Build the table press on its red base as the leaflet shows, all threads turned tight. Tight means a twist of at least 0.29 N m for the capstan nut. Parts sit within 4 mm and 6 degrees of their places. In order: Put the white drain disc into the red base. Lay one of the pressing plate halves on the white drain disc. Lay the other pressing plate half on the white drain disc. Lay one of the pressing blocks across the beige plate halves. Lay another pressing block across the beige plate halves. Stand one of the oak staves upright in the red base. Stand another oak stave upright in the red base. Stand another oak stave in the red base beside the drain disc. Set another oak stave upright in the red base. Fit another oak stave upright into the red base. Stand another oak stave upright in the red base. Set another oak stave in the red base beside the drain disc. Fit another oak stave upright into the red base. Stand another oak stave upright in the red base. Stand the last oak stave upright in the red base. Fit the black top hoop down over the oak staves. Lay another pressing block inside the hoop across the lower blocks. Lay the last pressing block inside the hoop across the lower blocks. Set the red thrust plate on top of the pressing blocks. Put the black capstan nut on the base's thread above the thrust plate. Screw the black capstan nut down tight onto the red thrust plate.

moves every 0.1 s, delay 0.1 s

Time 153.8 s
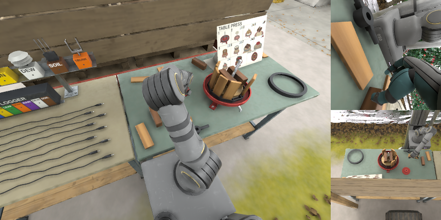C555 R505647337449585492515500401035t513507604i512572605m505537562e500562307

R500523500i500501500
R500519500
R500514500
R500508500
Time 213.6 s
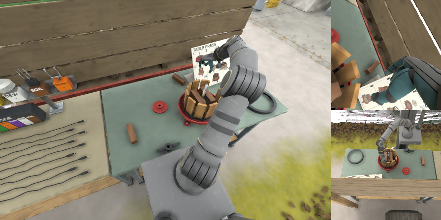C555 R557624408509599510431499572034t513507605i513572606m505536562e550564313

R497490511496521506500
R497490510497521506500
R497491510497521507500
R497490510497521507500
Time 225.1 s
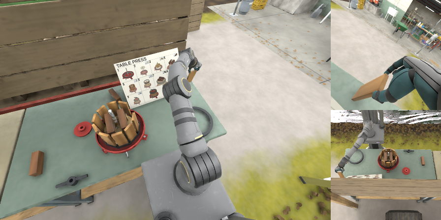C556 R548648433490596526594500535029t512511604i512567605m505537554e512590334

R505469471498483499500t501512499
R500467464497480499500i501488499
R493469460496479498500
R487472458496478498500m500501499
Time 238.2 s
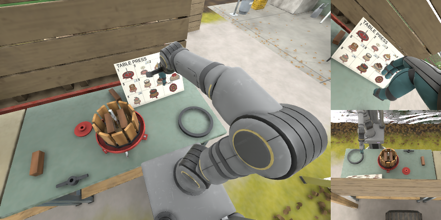C556 R498606364500600502479498598035t513516605i520563605m505563605e539547269

B491542500
B490551500
B489557500
B488560500
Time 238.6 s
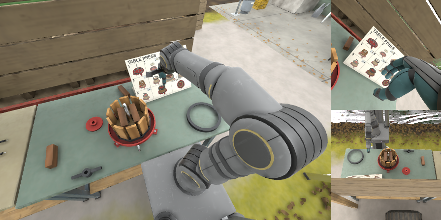C555 R498605365500600502479498598035t513516605i520563605m505563605e542546271

B488558500
B490552500
B492543500
B494532500
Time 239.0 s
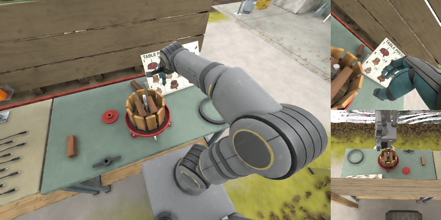C555 R498605365501600502479498598035t513516605i520563605m505563605e542546271

B496518500
hold
hold
hold
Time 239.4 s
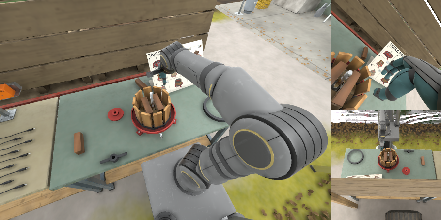C555 R498605365501600502479498598035t513516605i520563605m505563605e540546269

hold
hold
hold
hold
R512507502500506500500
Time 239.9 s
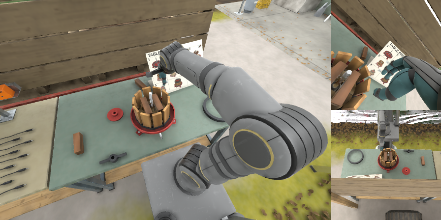C555 R498605365501600502479498598035t513516605i520563605m505563605e540546269

R524514504500512500500
R535522506500517500500
R539527506499520500500
R541530506499521500500
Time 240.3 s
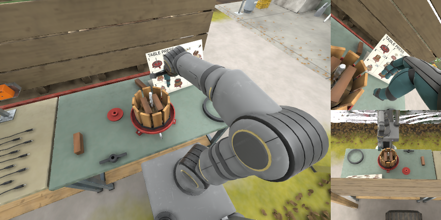C555 R505610366501600502491498600035t513516605i520563605m505563605e539546268

R541531506500522500500
R541533506500522500500
R540533506500522500500
R539534506500522500500
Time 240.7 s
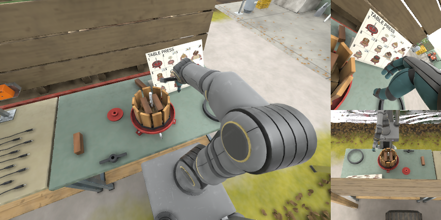C555 R520621368501600501518499598035t513516605i520563605m505563605e535546270

R538534506500522500500
R538535506500522500500
R538536506500522500500
R537536506500522500500
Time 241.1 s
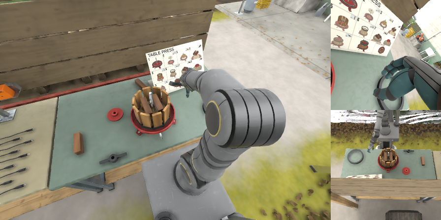C555 R534634370500600500545500589035t513516605i520563605m505563605e530546279

R537537506500522500500
R536537506500522499500
R536537505500522499500
R534538505500522500500
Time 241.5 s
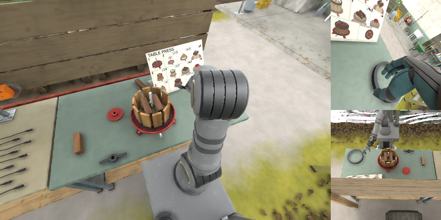C555 R548648372500600500568500573035t513516605i520563605m505563605e524548293

R534539505500522500500
R532540505500522500500
R531539505501521500500
R526534504501518500500
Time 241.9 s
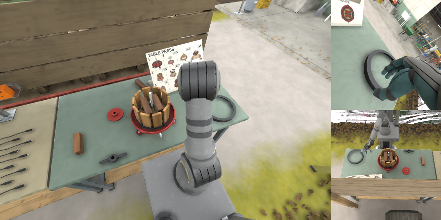C555 R560662373500600499586500552035t513516605i520563605m505563605e520557310

R521527503500514500500
R512516501500509500500
hold
hold
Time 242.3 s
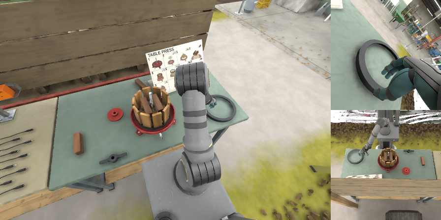C556 R568673374500600499594500534035t513516605i520563605m505563605e520565320

hold
hold
hold
R500499501
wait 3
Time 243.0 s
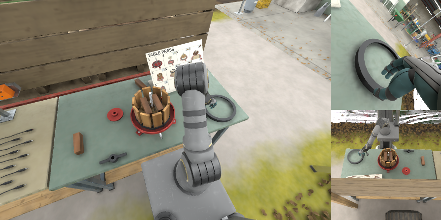C555 R568673375500600500594500533035t513516605i520563605m505563605e520566320

R500508501
R500516501
R500523501
R500523500
R500520500
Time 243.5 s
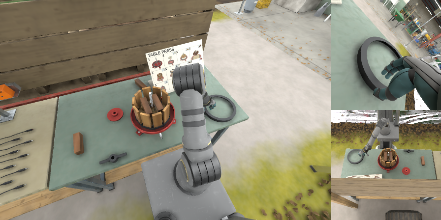C555 R568678375500600500594500533035t513516605i520563605m505563605e518569323

R500514500
R500508500
hold
hold
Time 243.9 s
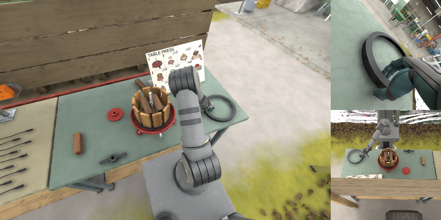C555 R568684375500600500594500533035t513516605i520563605m505563605e516574326

hold
Rt500505500i498494500m498494500
Rt502519500i499491501m498487500
Rt503525496i499481494m499483494
Rt503525494i499481493m500483492
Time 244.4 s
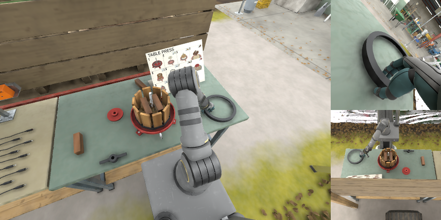C555 R568684375500600500594500533025t513521605i519559606m504558606e516574326

Rt503523491i498482492m501484491
Rt504531485i498483491m501486492
Rt504531483i499483490m500486490
Rt503532482m500485489
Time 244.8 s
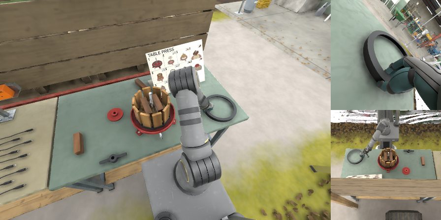C556 R568684375499600500594501533000t515533604i518547602m505544600e516574326

R501498500501500499500i499484491m502485488
hold
hold
hold
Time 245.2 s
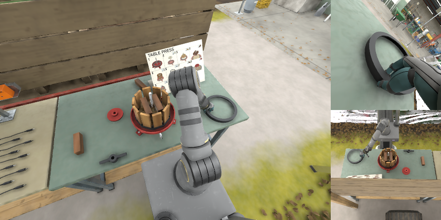C556 R568685375499600500594501534000t514533604i518546601m503543600e516574326

hold
hold
R500497501
hold
R500497500
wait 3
